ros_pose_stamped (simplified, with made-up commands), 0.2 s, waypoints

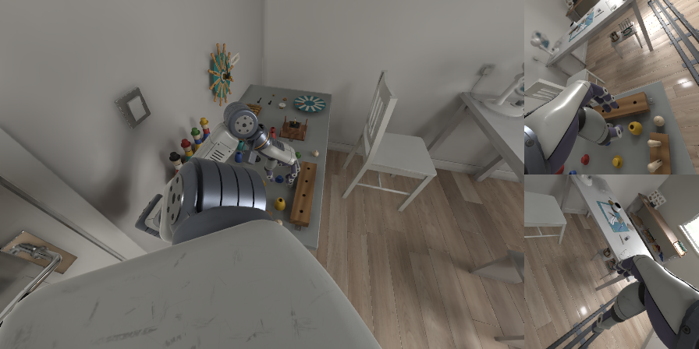R 622 67 1240, 0 0 -100, 100 0 0, 96, tips 15 -12 123, 21 106 124, 4 106 125, -13 107 122, -28 104 102. L 258 423 982, 0 0 -100, -96 29 0, 32, tips 15 -24 124, 24 -70 125, 6 -71 125, -10 -40 66, -21 -39 59. Base. Head 71 48. Camera 76 74 1435, 22 63 -75, 94 -33 0
right_pose: {position: {x: 0.6215, y: 0.0666, z: 1.2402}, orientation: {x: -0.707, y: -0.707, z: 0.000, w: 0.000}}
right_gripper: {position: 0.0960}
right_thumb: {thumb_x: 0.0149, thumb_y: -0.0120, thumb_z: 0.1231}
right_index: {index_x: 0.0211, index_y: 0.1056, index_z: 0.1242}
right_middle: {middle_x: 0.0039, middle_y: 0.1063, middle_z: 0.1253}
right_ring: {ring_x: -0.0126, ring_y: 0.1067, ring_z: 0.1216}
right_little: {little_x: -0.0281, little_y: 0.1044, little_z: 0.1022}
left_pose: {position: {x: 0.2578, y: 0.4232, z: 0.9820}, orientation: {x: -0.595, y: 0.804, z: -0.002, w: 0.001}}
left_gripper: {position: 0.0317}
left_thumb: {thumb_x: 0.0150, thumb_y: -0.0235, thumb_z: 0.1245}
left_index: {index_x: 0.0239, index_y: -0.0696, index_z: 0.1255}
left_middle: {middle_x: 0.0058, middle_y: -0.0708, middle_z: 0.1254}
left_ring: {ring_x: -0.0099, ring_y: -0.0399, ring_z: 0.0660}
left_little: {little_x: -0.0214, little_y: -0.0393, little_z: 0.0595}
base: {forward: 0.0000, left: 0.0000, turn_left: 0.000}
head: {pan: 1.231, tilt: 0.842}

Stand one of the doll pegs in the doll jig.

right_pose: {position: {x: 0.6214, y: 0.0665, z: 1.2402}, orientation: {x: -0.707, y: -0.707, z: 0.000, w: 0.000}}
left_pose: {position: {x: 0.2226, y: 0.4219, z: 0.9464}, orientation: {x: -0.609, y: 0.793, z: -0.002, w: 0.001}}
left_gripper: {position: 0.0258}
left_thumb: {thumb_x: 0.0151, thumb_y: -0.0274, thumb_z: 0.1239}
left_index: {index_x: 0.0239, index_y: -0.0681, index_z: 0.1255}
left_middle: {middle_x: 0.0058, middle_y: -0.0680, middle_z: 0.1254}
left_ring: {ring_x: -0.0100, ring_y: -0.0400, ring_z: 0.0658}
left_little: {little_x: -0.0208, little_y: -0.0392, little_z: 0.0591}
base: {forward: 0.0002, left: -0.0001, turn_left: 0.000}
head: {pan: 1.227, tilt: 0.842}
